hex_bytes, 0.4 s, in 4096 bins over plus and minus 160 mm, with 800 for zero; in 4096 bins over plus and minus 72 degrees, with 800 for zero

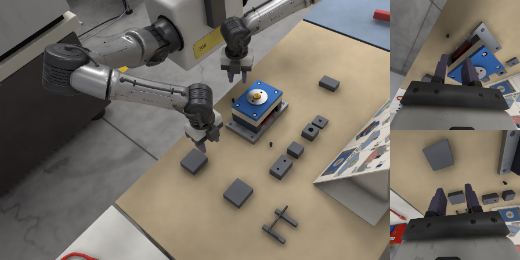R -89 828 571, 0 100 1, 75 0 66, 41. L 19 826 815, -1 100 -1, 98 1 -22, 32. Base. Camera 967, -12 80 59, 99 15 0

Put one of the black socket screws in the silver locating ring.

80080080080080080091A8D2703AA47FB80A7FFB91800800800
